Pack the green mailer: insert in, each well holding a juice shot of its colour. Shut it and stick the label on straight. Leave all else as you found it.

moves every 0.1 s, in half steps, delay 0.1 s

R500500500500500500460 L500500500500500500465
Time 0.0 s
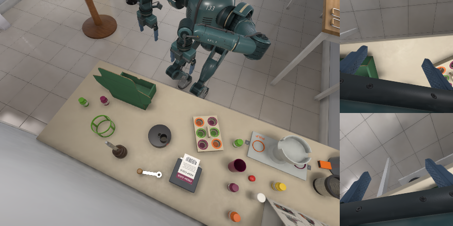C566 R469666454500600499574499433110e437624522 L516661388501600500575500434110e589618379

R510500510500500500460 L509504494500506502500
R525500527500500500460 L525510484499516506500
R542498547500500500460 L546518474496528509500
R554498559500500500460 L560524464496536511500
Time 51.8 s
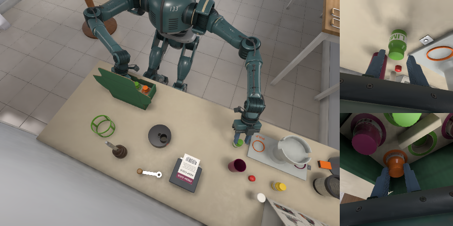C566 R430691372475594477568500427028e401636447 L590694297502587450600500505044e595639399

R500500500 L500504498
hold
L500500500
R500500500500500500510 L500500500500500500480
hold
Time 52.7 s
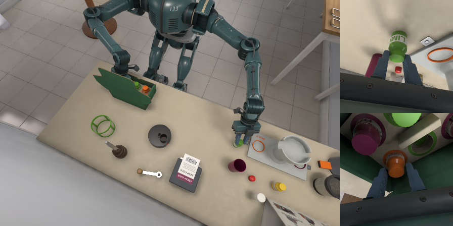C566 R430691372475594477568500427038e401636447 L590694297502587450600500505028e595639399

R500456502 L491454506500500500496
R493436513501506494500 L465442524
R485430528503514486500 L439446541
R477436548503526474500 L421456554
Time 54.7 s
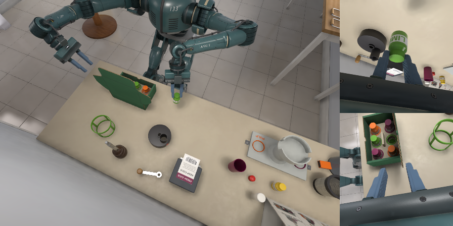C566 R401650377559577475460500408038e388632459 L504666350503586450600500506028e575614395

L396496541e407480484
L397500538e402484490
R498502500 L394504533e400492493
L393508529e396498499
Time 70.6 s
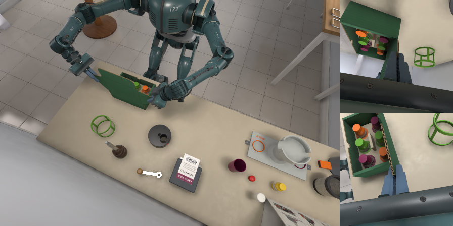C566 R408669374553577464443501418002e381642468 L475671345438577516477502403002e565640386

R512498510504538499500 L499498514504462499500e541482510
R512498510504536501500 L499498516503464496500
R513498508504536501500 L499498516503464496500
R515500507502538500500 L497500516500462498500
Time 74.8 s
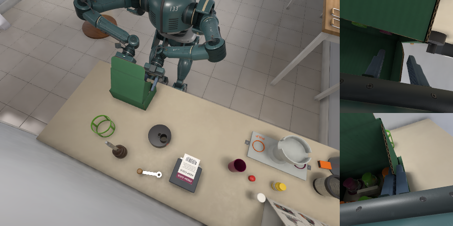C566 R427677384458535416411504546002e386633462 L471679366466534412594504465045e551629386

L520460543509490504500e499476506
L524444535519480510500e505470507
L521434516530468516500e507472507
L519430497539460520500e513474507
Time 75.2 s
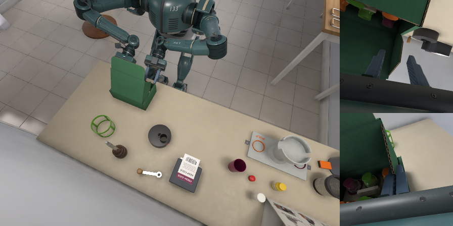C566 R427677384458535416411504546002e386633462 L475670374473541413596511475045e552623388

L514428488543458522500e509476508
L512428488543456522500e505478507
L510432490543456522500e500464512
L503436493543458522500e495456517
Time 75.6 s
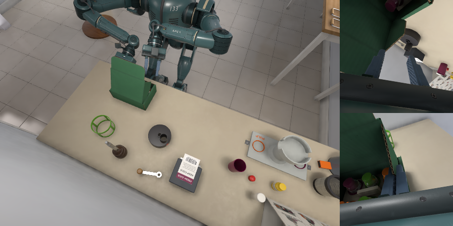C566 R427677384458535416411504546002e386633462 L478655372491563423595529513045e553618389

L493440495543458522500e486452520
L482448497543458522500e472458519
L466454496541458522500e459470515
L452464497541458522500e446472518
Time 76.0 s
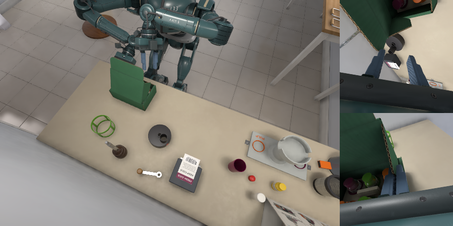C566 R426677384458534416411503546003e386633462 L476642371499584445579534551045e548609393

L438474496543458522500e431480520
L427480496541458522500
L421490497541458522500
L421504497539462518500
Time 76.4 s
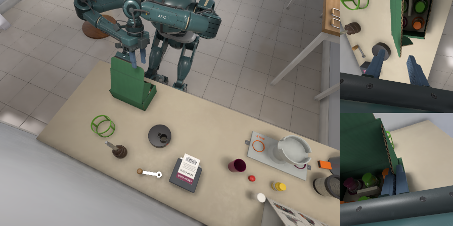C566 R426677384458534416411503546002e386633461 L462637370498596472553525581045e531608397

L429530499533478506500
L440554503525492497500
L469558514513498494500
R504502501 L489558526504500499500
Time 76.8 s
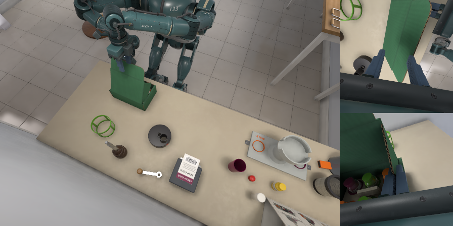C566 R426677384457534416412503547003e386634461 L449642371498600495540506592046e516613401

L497570526
L498574520e539526469
L501566506
L497562493
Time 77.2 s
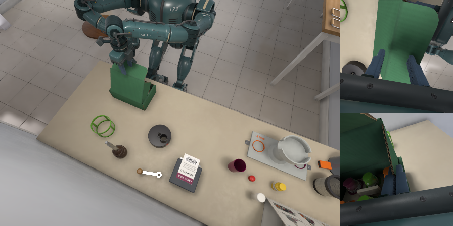C566 R426678384457534416411503546003e386634461 L449655377499600496541504591045e521618396

L493556482
L492544480
L495526485
L499514494
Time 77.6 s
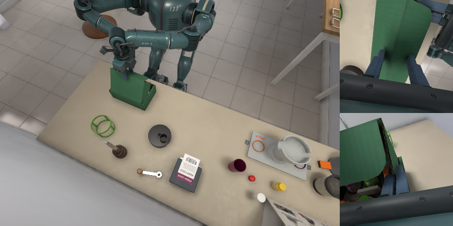C566 R426678384458534416411503546002e386634461 L448664374498600496540505591045e521623394

hold
hold
R502498500500498500512
hold
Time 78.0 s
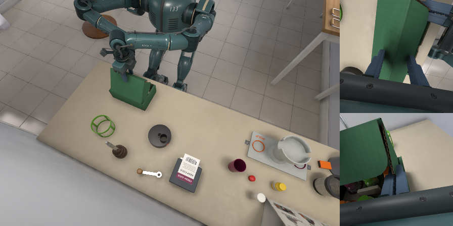C566 R426678384458534416411503546002e386634461 L448665374498600496540505591045e521623394

hold
hold
R502498502
R511490518505500497500
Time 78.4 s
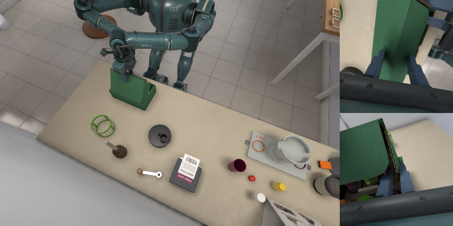C566 R427677385458534416411503545015e386634462 L448665374498600495540505591045e521623394

R519482538509500496500
R522476555513500494500
R515478562518502491500
R483484556527502489500e474470550 L505510505487500506500
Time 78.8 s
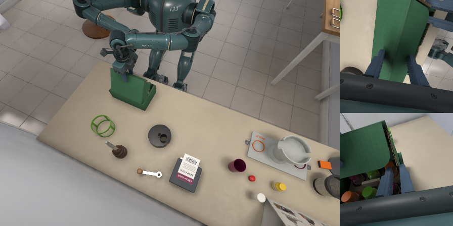C566 R430674394460542419411503546014e384630465 L448665374498600496540505591045e521623394

R449492543533500488500e458474582 L510520514473500511500
R430496538536500484500e453484599 L514530521465500514500
R431498534534500484500 L514534523463500515500
R447498521525502488500 L511528516471500515500
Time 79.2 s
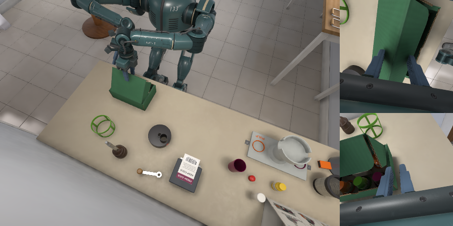C566 R420672403465563431411501546014e375626483 L450669378490597477539525589045e531622391

R468500508516502493500 L508522510480500510500
R479500502513504494500 L505516505484500507500
R482500501511504494500 L502518511485502503500e503526493
R482500501511502494500 L502518513487504504500e492604480
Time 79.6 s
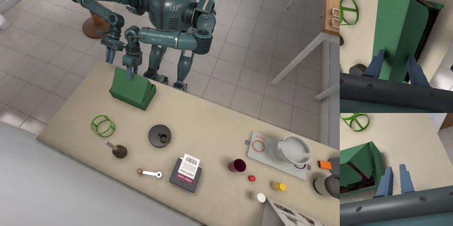C566 R413671405468573440412501548014e374626487 L451673380483591462537542583046e534624389

R478500496512514490500 L505524507482500509500e496640479
R478500490511536484500 L509532504473496513500
R479502484512552480500e519484455 L511534506480496510500e498614502
R482502476512558478500e525482446 L509526508502498498500e493578507
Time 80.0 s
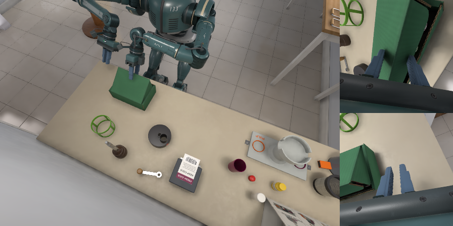C566 R409671404467581452422504562014e376625483 L452678383477582448534557575046e533649387

R485502471513560476500 L507518507525500488500
R488502467513560476500 L506508503538500483500
R490502466512560478500 L505506505545500478500
R491502464510558478500 L505504505547500478500e477490506
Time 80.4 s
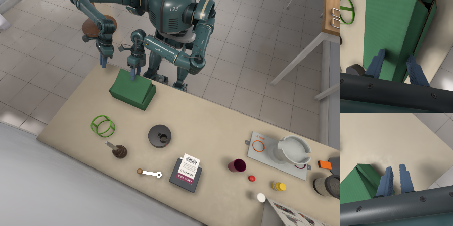C566 R406671398466591476457508590014e382623471 L453681385484592464537539584045e530653388

R490502466510558478500 L505504505542500482500e483478503
R492500466512560478500 L503502505531500486500e487472502
R495500464512558478500 L502502502520500490500
R495500464510556478500 Le498486500
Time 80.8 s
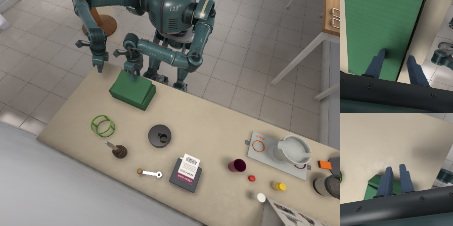C566 R405672390476597498500502600014e390625459 L453681386495599490540511591045e527649389

R493500470508548481500e534510460
R496500477507536487500
R497498485503522493500
hold
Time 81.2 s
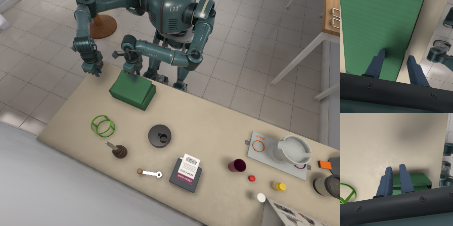C566 R404671384490599509531494595014e396626452 L453681386497600492540509591045e527647389

hold
hold
R500498500 L503478496
R502500498e500502500 L508462487e509462498
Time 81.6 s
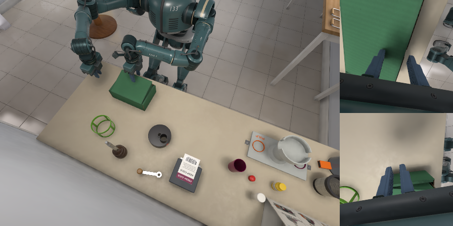C566 R404672384491599510532494594014e396626452 L453681386497600492540509591045e527646388

R516510493500502500500e508504491 L528472460503504494500e522448494
R529522487 L548498432507508487500e528462493
R545532480500502500500 L554514417507510485500e532474494
R551536477500502500500 L557520415507510485500e523482496
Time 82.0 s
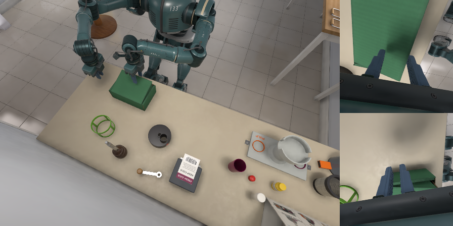C566 R408675382491599510533494594014e399628450 L461677376502600495543503590045e533638387

R545530480500502500500 L554520421505508487500
R529524487500502500500 L548520428504506489500
R514508492 L535512446504506491500
L525510466
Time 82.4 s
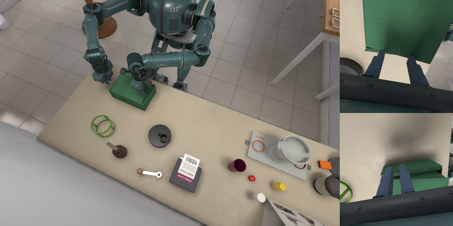C566 R416680379491599510535494593014e403631446 L471681360511599499548495587045e534638387

L511506484501502496500
hold
hold
hold
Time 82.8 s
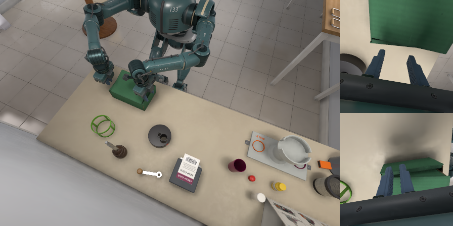C566 R417680379491599510535494594014e403631446 L474682357514599500550493587045e534638387

R502510498 L498510500
R505520497 L494520501
R509522496 L491522504
R509514496 L491516506
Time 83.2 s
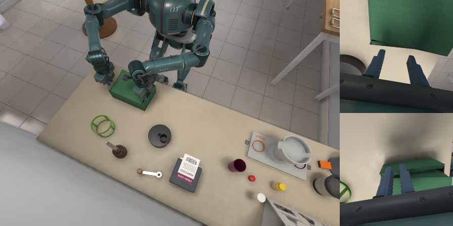C566 R417683378491599510535494594014e404633445 L473685357514599500549493587045e533639387

R509506498 L491508504
R507504497 L493504503
R505510497 L496510501
R502518498 L498518500
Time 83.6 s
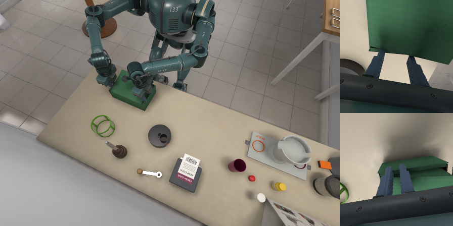C566 R419685377491599510535494593014e405633445 L471686358514599500549493587045e532640387

R500522500 L500522500
R500528500 L500528500
R500530500 L500530500
hold
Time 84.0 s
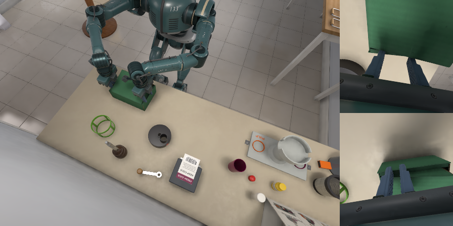C566 R419685377491599508535496594014e404634445 L471687358512599498549496587045e533641387

hold
R500512502 L500512500
R497496504 L502496500
R493492505 L506490499
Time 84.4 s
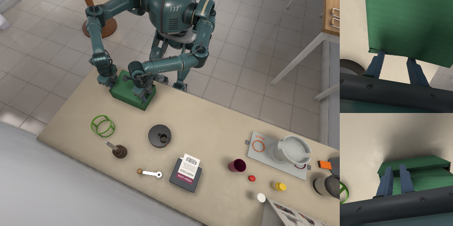C566 R419685377491599508535495594014e404634445 L471687358513599498549495587045e533641387

R488488508 L511486496
R489478506 L511474498e508480500
R489466506 L505462507500500502500
R483452517 L485462534499496506500
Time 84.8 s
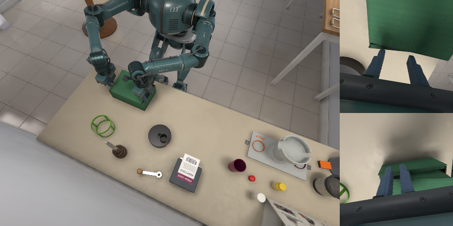C566 R417682378491599510535494594014e403631446 L473683357513599500549494587045e534637387

R472448531 L468472563500492510500
R469450537 L456476581502492513500
R471458535 L456482583501492514500
R479470527 L464496571502492513500
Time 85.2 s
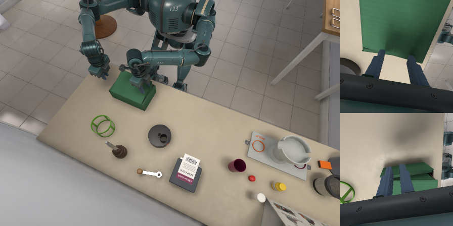C566 R412671385491599509535494594014e397626452 L466677371506600500546498589045e534637387

R486482518 L473508554500494508500e500506500
R492492509 L487520534e500506500
L497526518502500502500
L501518506
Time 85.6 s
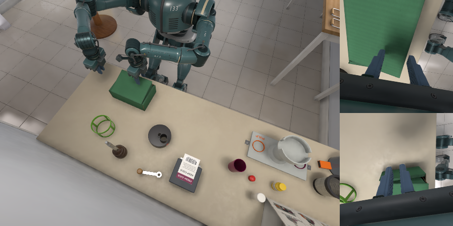C566 R409668388491599509535494594014e395625455 L461679381501600499543500591045e535639387

hold
L500500500
hold
hold
hold
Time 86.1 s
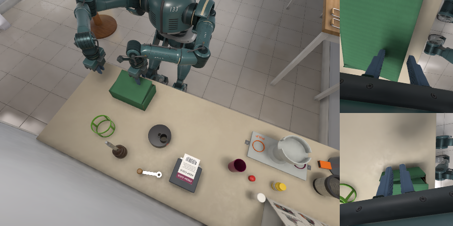C566 R409668388491599510535494594014e395625455 L461681381500600500543500590045e535639387

L500502500
L502508500
L502512502
L502512502
L502514502
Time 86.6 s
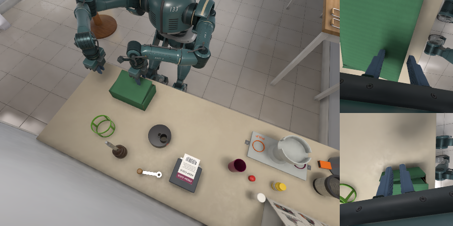C566 R409668388491599510535494594014e395625455 L461682381500600500543500590045e535640386

L502518502
L502522502500500498500
L501526504
L501530504
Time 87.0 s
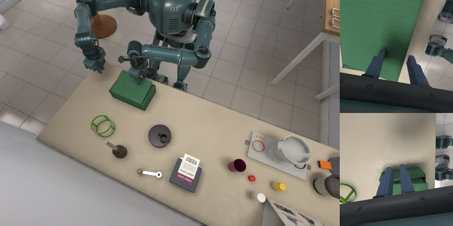C566 R409668388491599510535494594014e395625455 L461682381499600498543502590045e536640386

L503534505
L503538505
L498502498500500500500
hold
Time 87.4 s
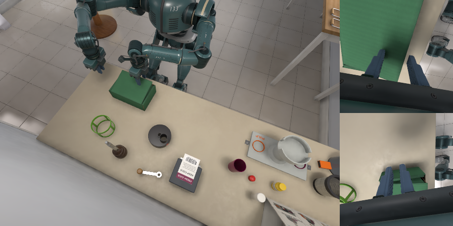C566 R409668388491599509535494594014e395625455 L461682381498600496542504590045e536640386

hold
hold
hold
hold
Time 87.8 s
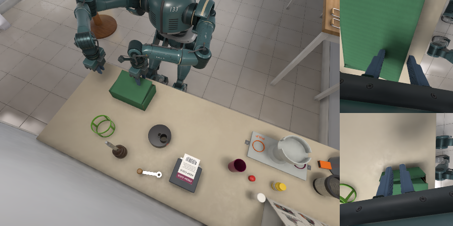C566 R409668388491599510535494594014e395625455 L461682381498600496542504591045e536641386

R510516490 L503480496
R521532477 L509462483503502496500
R529546465 L523472452504504491500
R532550461 L539500422503508484500
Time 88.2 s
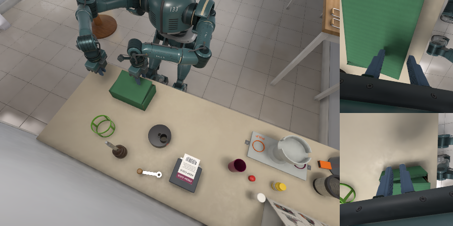C566 R412672385491599510535494594014e398628451 L463677378499600498543502590045e536638387

R526544468 L546522409503510482500
R519530477 L544526417503510484500
R508514489 L532524437502506488500
R503506496 L522516457501504492500
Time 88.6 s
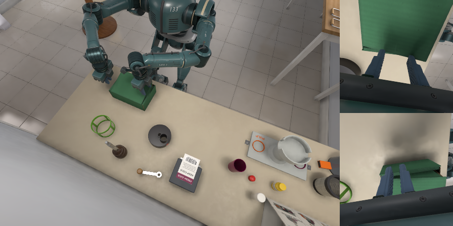C566 R417680379491599510535494594014e403631446 L472681361511599500549494587045e535639387

L510508478
hold
L500502500498500500500
hold
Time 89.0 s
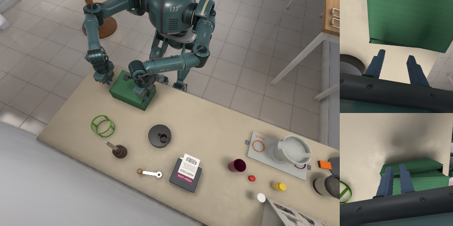C566 R417680379491599510535494594014e403631446 L474683357513599501550492586045e534639387

L500500500
R502500498 L500500500
R505510495 L497508504
R508518491 L496516509498500500500
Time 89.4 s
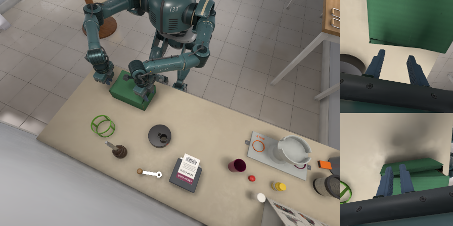C566 R417681378491599510535494594014e404631446 L474683357514599500550493587045e534639387

R510520490 L494518509
R512514492 L491512506e496498501
R509508496 L491506504
R507506497 L491504502
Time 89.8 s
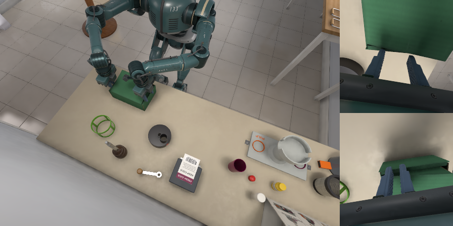C566 R419684377491599510535494594014e405633444 L472686359514599499550493587045e534640387

R504510499 L496512501
R504518499 L498518500
R502526498 L500526502
R504532499 L500534502
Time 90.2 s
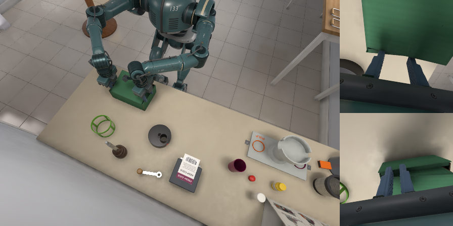C566 R419685377491599509535495593014e405633444 L472687359513599498549495587045e534641387

R502534500 L500534502
L500534502
hold
hold
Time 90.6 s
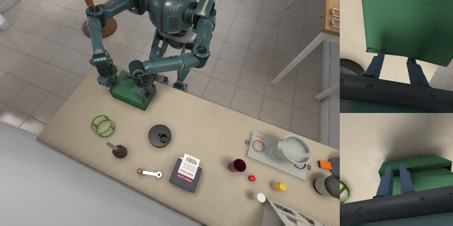C566 R419685377490599507535496593014e405634444 L472687359512599496549497587045e534641387

R502514500 L500514500
R500496502 L502496500
R495490503 L507492497
R491486506 L513488496
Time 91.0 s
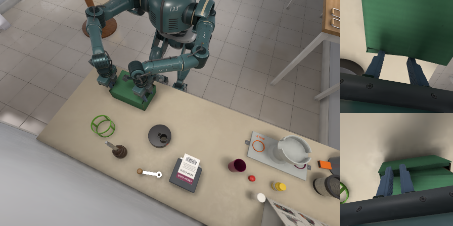C566 R419685377491599509535494593014e405633444 L472687358514599499550494587045e534641387

R489478506 L513474498
R488468508 L505460505502500502500
R480454519 L485460534501496506500e506476501
R472446529 L467470565500492510500e508472501
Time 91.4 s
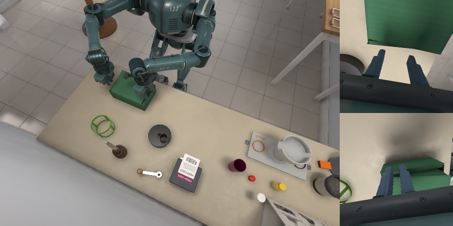C566 R416678379491599510535494594014e403630447 L473680361511599500549495587045e536637387

R469450537 L454478583500492512500e504478503
R471458535 L454484583499492514500e500490502
R479472527 L462496572502492513500e496500501
R486482518 L473506556502494509500
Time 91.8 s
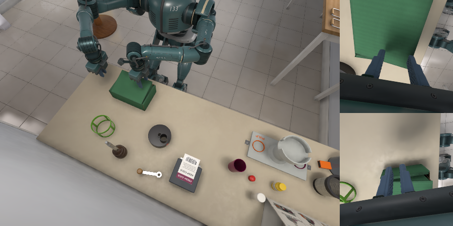C566 R410669386491599509535494594014e396625453 L463677377502600500544499590045e536634387

R492492509 L487518534
L497526518
R500500500 L501520504
hold
